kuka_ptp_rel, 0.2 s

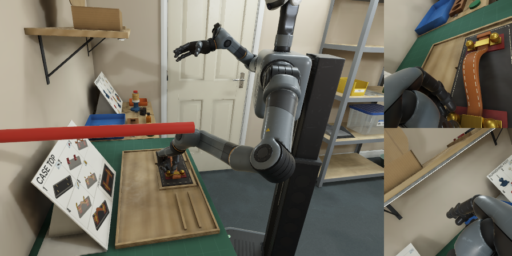R joints 9 81 21 136 -103 52 -75, 461 -119 1330, 35 85 -40, 91 -40 -5, 96, tips 17 -13 122, 29 106 123, 6 107 125, -18 107 121. L joints 1 59 -41 124 23 -49 34, 453 185 878, -1 0 -100, -90 44 1, 13, tips 17 -32 124, 25 -61 124, 6 -62 125, -13 -40 67. Torso joints 752. Base. Camera 218 1036 1440, 15 -91 -38, -98 -19 5

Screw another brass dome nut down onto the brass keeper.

R: PTP_REL {A1 -0.27, A2 -0.17, A3 0.33, A4 0.06, A5 0.07, A6 0.09, A7 -0.16}
L: PTP_REL {A1 -0.03, A2 0.01, A3 -0.02, A4 0.10, A5 -0.12, A6 -0.07, A7 0.09}
